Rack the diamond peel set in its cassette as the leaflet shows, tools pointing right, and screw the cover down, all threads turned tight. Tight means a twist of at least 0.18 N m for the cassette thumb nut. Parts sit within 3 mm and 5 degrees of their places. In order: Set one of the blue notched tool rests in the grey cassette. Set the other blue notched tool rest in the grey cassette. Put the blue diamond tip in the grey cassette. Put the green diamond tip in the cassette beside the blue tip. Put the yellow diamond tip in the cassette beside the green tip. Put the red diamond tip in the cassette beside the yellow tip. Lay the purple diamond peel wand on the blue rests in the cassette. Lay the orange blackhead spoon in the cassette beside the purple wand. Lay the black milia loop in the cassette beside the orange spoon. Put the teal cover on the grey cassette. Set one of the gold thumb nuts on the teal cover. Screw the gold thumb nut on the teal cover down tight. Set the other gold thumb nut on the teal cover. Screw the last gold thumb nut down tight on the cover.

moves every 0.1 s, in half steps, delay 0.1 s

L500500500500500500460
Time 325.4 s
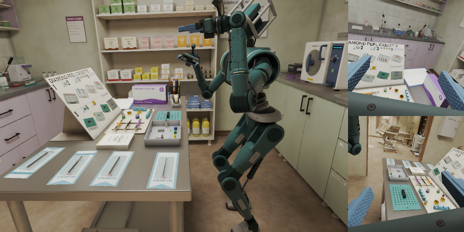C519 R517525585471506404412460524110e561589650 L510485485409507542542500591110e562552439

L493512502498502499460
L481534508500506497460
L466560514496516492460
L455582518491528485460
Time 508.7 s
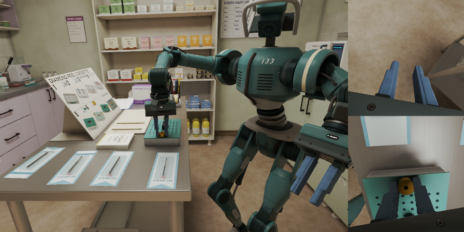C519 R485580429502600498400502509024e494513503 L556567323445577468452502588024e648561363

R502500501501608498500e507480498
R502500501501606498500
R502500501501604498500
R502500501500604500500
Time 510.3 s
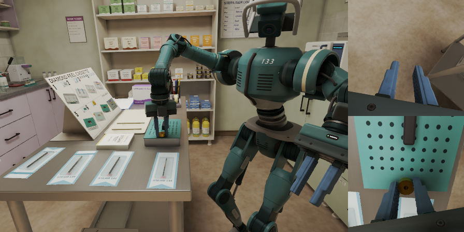C519 R486580429502600498598499522024e500500499 L556567323445577468452502588024e648561363

hold
hold
R499498502500482500510
R499498502500460500508
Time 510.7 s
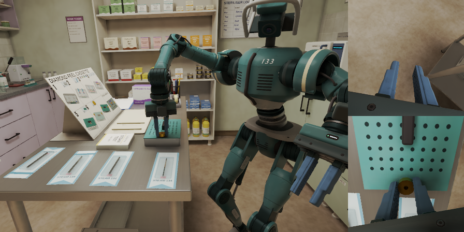C519 R486580429502600498597499525024e500500499 L556567323445577468452502588024e648561363

R500500503500432500500
R500500500500408500500
R500502500500396500500
R500500500500394500500
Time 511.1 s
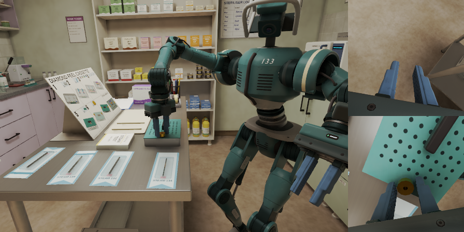C519 R486580429502600498564500577032e498504501 L556567323445577468452502588024e648561363

R500500500499396502500e493510505
R501500498499394502500
R501500498500394500500
R500500500500394500500
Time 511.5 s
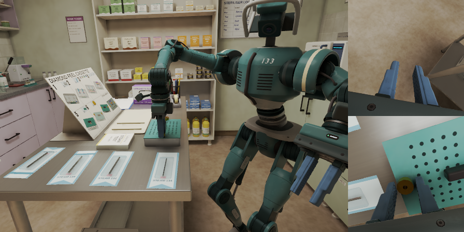C519 R486580429502600498491502600032e496507502 L556567323445577468452502588024e648561363

R500500500500394500500
R500502500500394500500
R500500500499396502500
R500500500497396500500
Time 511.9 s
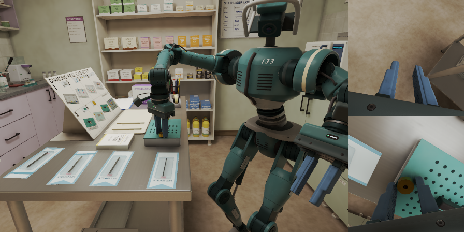C519 R486580429502600498424503564032e495511503 L556567323445577468452502588024e648561363

R500500500500394500500
R500500500500394500500e498506499
R501500498500394500500
R501500498500394500500
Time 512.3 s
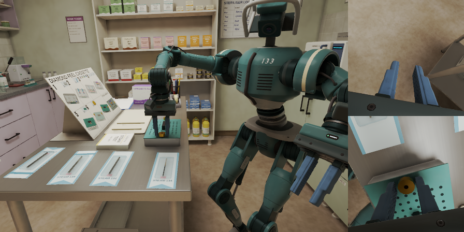C519 R486580429502600498400502491032e494513503 L556567323445577468452502588024e648561363

R500500500500394500500
R498500499500394500500
R500502500500394500500
R500500500500394500500
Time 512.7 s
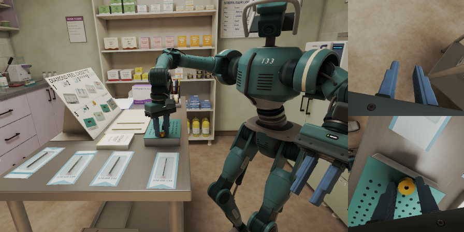C519 R486580429502600499436500424032e493516504 L556567323445577468452502588024e648561363

R500500500500394500500
R500500500500394500500
R500500500500394500500
R501500498498396499500e500500500
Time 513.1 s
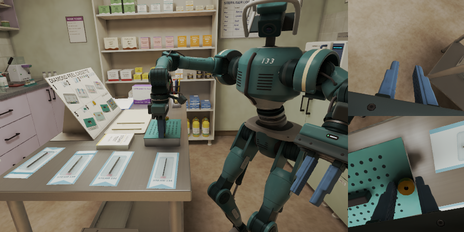C519 R485580429502600499509499400032e493518504 L556567323445577468452502588024e648561363

R500500500498396499500
R500500500499394502500
R500500500499394502500
R500500500500400500500
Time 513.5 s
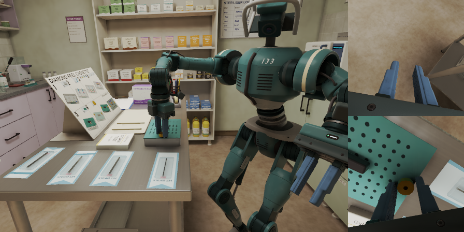C519 R486580429502600498577497436032e492519505 L556567323445577468452502588024e648561363

R500500500500438500500
hold
hold
R500500500500500500500
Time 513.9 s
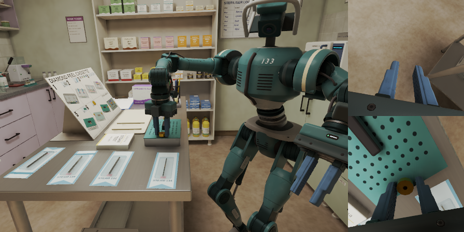C519 R486580429502600498591497459032e492520505 L556567323445577468452502588024e648561363

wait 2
R500500500500516500486
R500500500500538500500
R500500500500566500500
R503500500501586498500
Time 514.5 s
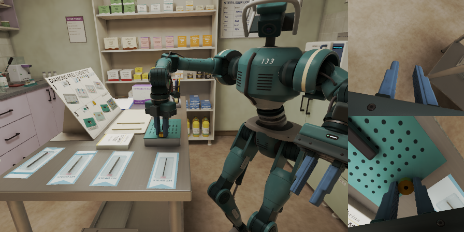C519 R485580429502600498577497436024e492520505 L556567323445577468452502588024e648561363

R503500500501596498500
R503500500500598500500e503486497
R503500500500600500490
R503500500501600498500
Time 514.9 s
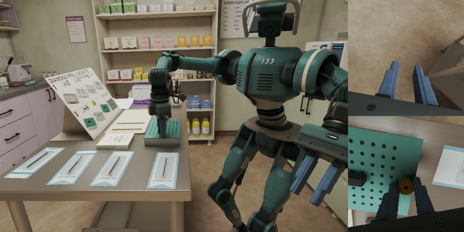C519 R485580429502600498516498401024e493518504 L556567323445577468452502588024e648561363

R503500500501600498500
R503500500501600498500
R502500501501600498500
R502500501501600498500e504484498
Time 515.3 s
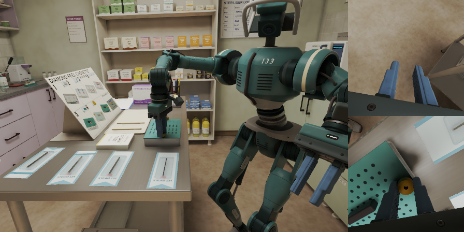C519 R485580429502600498445500417023e493516504 L556567323445577468452502588024e648561363

R502500501501600498500
R502500501501600498500
R502500501501600498500
R502500501501600498500
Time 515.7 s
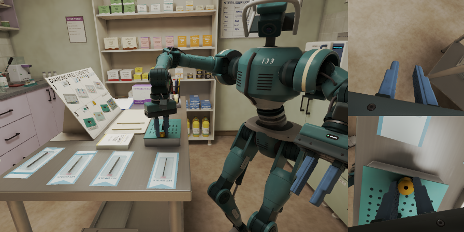C519 R485580429502600498403501476023e494514504 L556567323445577468452502588024e648561363

R502500501501600498500
R502500501501596498500
R502500501501580498500
R502500501501564498500e504488498
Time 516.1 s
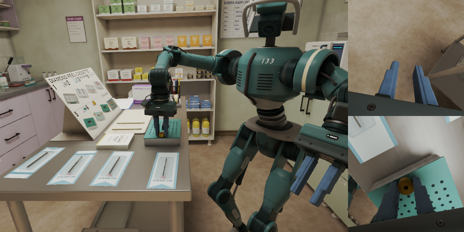C519 R485580429502600498410502543023e494512503 L556567323445577468452502588024e648561363

R502500501500554500500
R502500501500552500500
R502500501500552500500
R502500501500552500500
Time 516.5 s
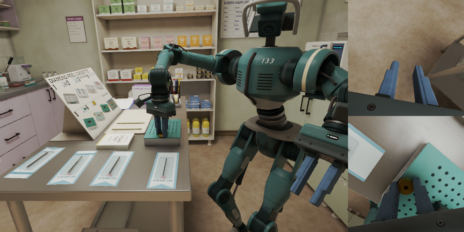C519 R485580429502600498433502574023e495510503 L556567323445577468452502588024e648561363

R502500501498552499500
R502500501498550499500
R502500501501540498500
R502498501501526498500
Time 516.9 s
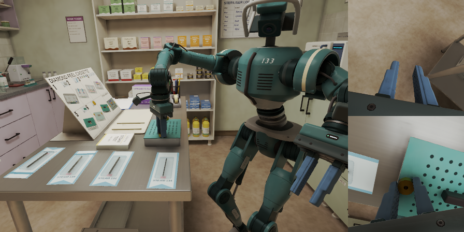C519 R486580429502600498462503592023e495509502 L556567323445577468452502588024e648561363

R500500500500492500500
hold
hold
hold
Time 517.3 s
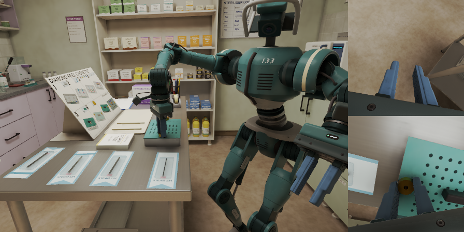C519 R486580429502600498459503591023e495509502 L556567323445577468452502588024e648561363

hold
R500500500500504500500
R500500500500508500500
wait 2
R500500500500504500514
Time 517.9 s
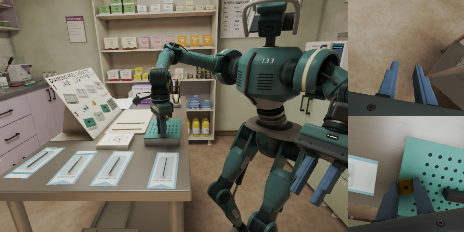C519 R486580429502600498462502592023e495509502 L556567323445577468452502588024e648561363

hold
hold
hold
hold
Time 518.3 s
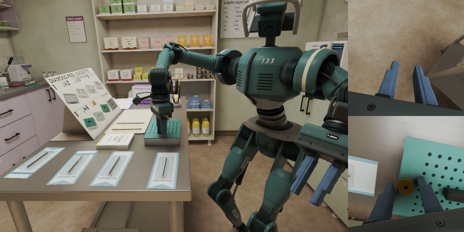C519 R486580429502600498463502593037e495509502 L556567323445577468452502588024e648561363

hold
R500482500500500500523
R502462501
R507438511
R516426521
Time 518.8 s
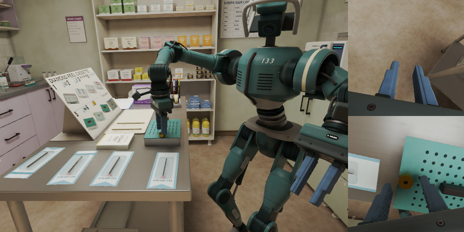C519 R486573430502600498463502593055e496505504 L556567323445577468452502588024e648561363

R528422533
R536426542
R539430547
R538434546
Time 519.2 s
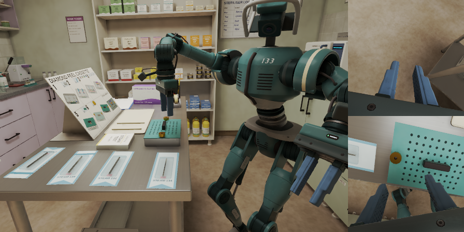C519 R493557438501600498463503593060e497496514 L556567323445577468452502588024e648561363

R529446537
R523462526
R513482513
R503494505
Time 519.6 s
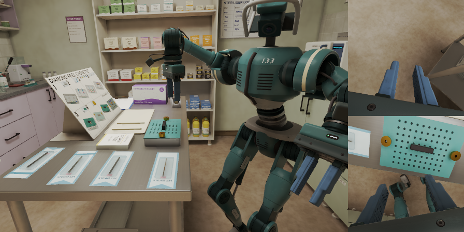C519 R498548444501600498463502593060e498492520 L556567323445577468452502588024e648561363

hold
hold
hold
hold
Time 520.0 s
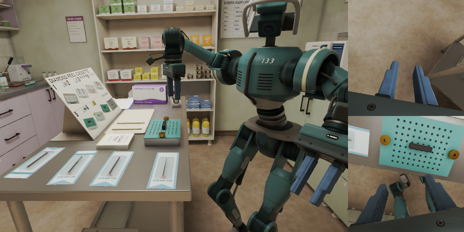C519 R498548445502600498463502593060e498492521 L556567323445577468452502588024e648561363

hold
hold
hold
hold
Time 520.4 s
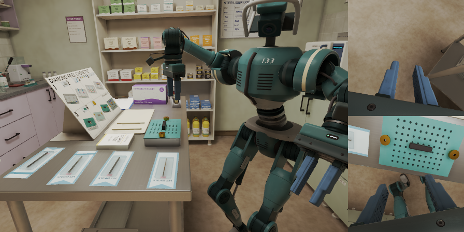C519 R498548445502600498463502593060e498492520 L556567323445577468452502588024e648561363

hold
hold
hold
hold
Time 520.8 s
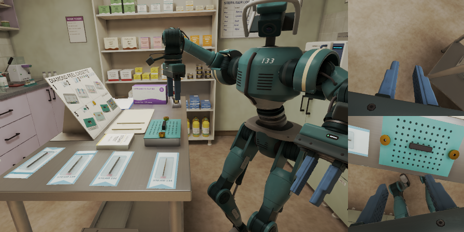C519 R498548444502600498463502593060e498492520 L556567323445577468452502588024e648561363

done
